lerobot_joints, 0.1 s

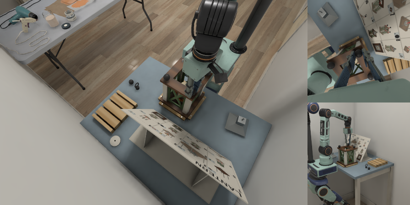R joints -5 -1 12 113 0 68 117, 382 107 218, 0 0 -100, 98 -18 0, 26. Torso joints 284. Base. Camera 692 203 698, -33 -33 -88, -63 78 -6
{"j1.pos": -4.6, "j2.pos": -0.7, "j3.pos": 12.2, "j4.pos": 112.8, "j5.pos": 0.2, "j6.pos": 67.7, "j7.pos": 117.0, "grip.pos": 19, "t1.pos": 283.6, "forward.pos": 0.0, "left.pos": 0.0, "turn_left.pos": 0.0}

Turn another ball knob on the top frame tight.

{"j1.pos": -4.7, "j2.pos": -0.6, "j3.pos": 12.3, "j4.pos": 112.7, "j5.pos": 0.0, "j6.pos": 67.8, "j7.pos": 117.4, "grip.pos": 0, "t1.pos": 283.6, "forward.pos": -0.1, "left.pos": 0.0, "turn_left.pos": 0.0}
